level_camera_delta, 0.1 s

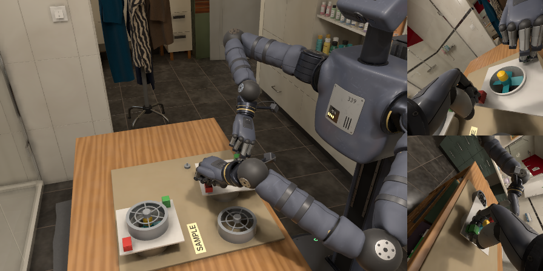R 101 661 942, -36 93 -10, 15 -4 -99, 16, tips 15 32 124, 23 62 125, 7 63 125, -10 43 56, -22 42 51. L 4 652 802, -26 92 29, 61 39 -69, 0, tips 21 -44 80, 18 -45 124, 6 -44 74, -10 -40 66, -22 -39 60. Base. Camera 757, -1 52 85, 100 2 0

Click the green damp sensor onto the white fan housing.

R500500500500500500486t502519493i498489496m499491496r499500501l501499501 L500501500500500500500t500499500i500497501m500500501r500500499l500500500 B500500500
